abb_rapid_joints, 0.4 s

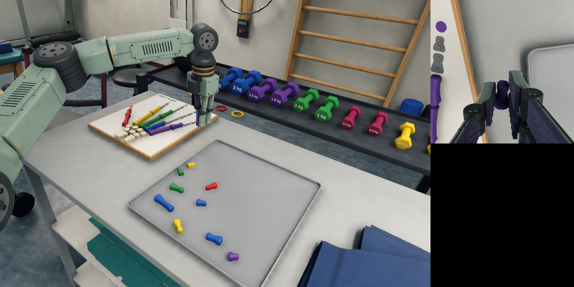R joints -39 105 87 74 76 97 -30, 823 -1 87, 0 -1 -100, -12 -99 1, 14. Torso joints 564. Base. Camera 212 -480 511, 68 47 -55, 59 -80 5
MoveAbsJ [-38.6,105.2,86.6,74.3,75.6,97.0,-30.4], vmax, fine, tool0;
g_MoveTo 13.9;
Set_torso [564.2];
Set_base [0.0,0.0,0.0];

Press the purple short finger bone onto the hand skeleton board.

MoveAbsJ [-40.3,103.7,87.9,64.8,78.3,97.5,-12.7], vmax, fine, tool0;
g_MoveTo 0.0;
Set_base [-0.2,-0.1,0.0];
